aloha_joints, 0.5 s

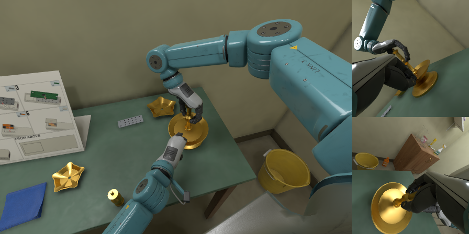R joints 96 30 -108 73 106 -107 -161, 467 -264 126, 0 -1 -100, -91 -41 0, 22, tips 16 25 124, 22 62 125, 4 62 125. L joints 22 -1 -63 89 -31 -25 44, 412 -204 62, 45 -49 -75, -51 54 -67, 0, tips 14 -42 123, 21 -51 125, 4 -50 125. Torso joints 301. Base. Head -28 49. Camera 140 -36 573, 58 -31 -75, -46 -89 0
[0.381, -0.026, -1.103, 1.560, -0.537, -0.434, 0.763, 0.00, 0.014, -0.042, 0.123, 0.021, -0.051, 0.125, 0.004, -0.050, 0.125, 1.681, 0.519, -1.883, 1.281, 1.850, -1.872, -2.806, 0.23, 0.016, 0.025, 0.124, 0.022, 0.062, 0.125, 0.004, 0.062, 0.125, 0.301, 0.000, 0.000, 0.000, -0.483, 0.851]

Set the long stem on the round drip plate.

[0.380, -0.026, -1.103, 1.558, -0.538, -0.432, 0.763, 0.00, 0.016, -0.044, 0.122, 0.020, -0.047, 0.124, 0.004, -0.049, 0.124, 1.678, 0.524, -1.883, 1.289, 1.847, -1.869, -2.803, 0.08, 0.017, 0.043, 0.120, 0.021, 0.051, 0.121, 0.004, 0.056, 0.123, 0.301, 0.000, 0.000, 0.000, -0.483, 0.851]
